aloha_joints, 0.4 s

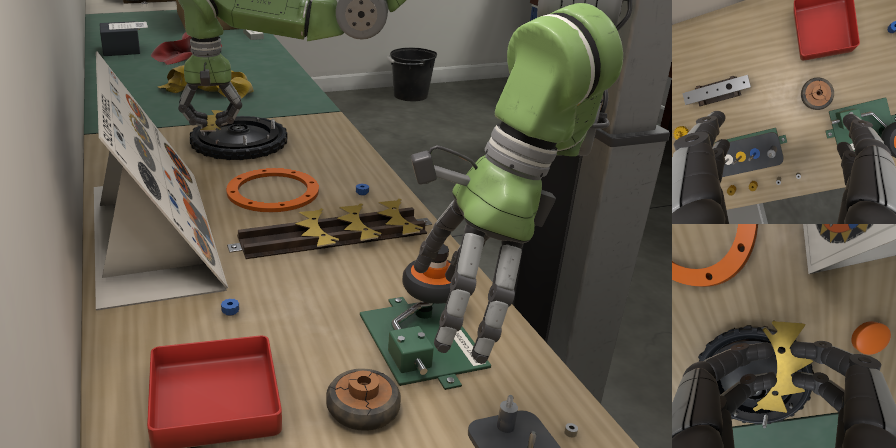R joints 22 15 18 64 139 121 126, 523 -371 896, 0 0 -100, 99 -16 0, 17, tips 18 -18 131, 18 15 131, -18 16 131, -18 -16 131. L joints 55 8 21 96 137 148 148, 399 527 1030, 32 -1 -95, -26 -96 -8, 126, tips 18 74 147, 18 -74 147, -18 -74 147, -18 74 147. Torso joints 838. Base. Camera 677 1061 1438, -25 -84 -48, -96 28 1
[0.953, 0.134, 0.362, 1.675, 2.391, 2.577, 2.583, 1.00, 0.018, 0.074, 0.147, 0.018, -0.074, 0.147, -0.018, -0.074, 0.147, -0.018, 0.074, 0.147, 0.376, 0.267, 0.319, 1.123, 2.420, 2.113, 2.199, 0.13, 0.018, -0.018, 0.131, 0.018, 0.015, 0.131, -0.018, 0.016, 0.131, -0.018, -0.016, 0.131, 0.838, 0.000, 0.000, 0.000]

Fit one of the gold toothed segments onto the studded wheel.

[0.953, 0.134, 0.362, 1.675, 2.391, 2.577, 2.583, 1.00, 0.018, 0.074, 0.147, 0.018, -0.074, 0.147, -0.018, -0.074, 0.147, -0.018, 0.074, 0.147, 0.510, 0.468, 0.208, 0.934, 2.507, 1.955, 2.198, 0.01, 0.018, -0.012, 0.127, 0.018, 0.005, 0.126, -0.018, 0.005, 0.126, -0.018, -0.004, 0.125, 0.838, 0.000, 0.000, 0.000]
